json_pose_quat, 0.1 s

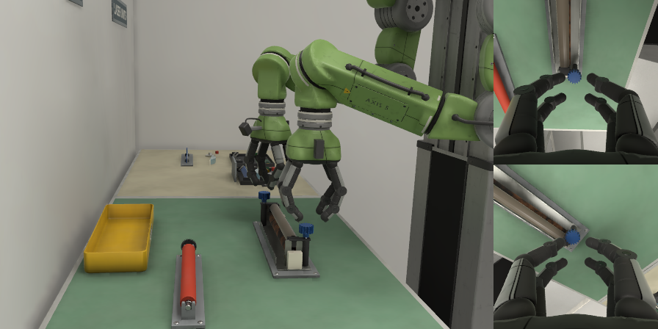R 278 -159 110, 1 0 -100, 55 -83 0, 30, tips 19 -23 147, 18 23 147, -18 22 147, -18 -22 147. L 264 110 116, 1 0 -100, -100 7 -1, 32, tips 19 24 146, 18 -24 147, -18 -23 147, -18 23 146. Base. Camera 543 993 377, -18 -96 -19, -98 18 2
{"right": {"position": [0.278, -0.159, 0.110], "rotation": [0.001, 0.957, 0.290, 0.003], "gripper": 0.030, "thumb": [0.019, -0.023, 0.147], "index": [0.018, 0.023, 0.147], "middle": [-0.018, 0.022, 0.147], "ring": [-0.018, -0.022, 0.147]}, "left": {"position": [0.264, 0.110, 0.116], "rotation": [0.002, -0.681, 0.733, -0.002], "gripper": 0.032, "thumb": [0.019, 0.024, 0.146], "index": [0.018, -0.024, 0.147], "middle": [-0.018, -0.023, 0.147], "ring": [-0.018, 0.023, 0.146]}, "base": [0.000, 0.000, 0.000]}

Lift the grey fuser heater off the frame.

{"right": {"position": [0.277, -0.164, 0.117], "rotation": [0.001, 0.998, 0.058, 0.003], "ring": [-0.018, -0.023, 0.147]}, "left": {"position": [0.266, 0.090, 0.122], "rotation": [-0.002, -0.502, 0.865, 0.001], "gripper": 0.031, "middle": [-0.018, -0.024, 0.147], "ring": [-0.018, 0.024, 0.147]}}
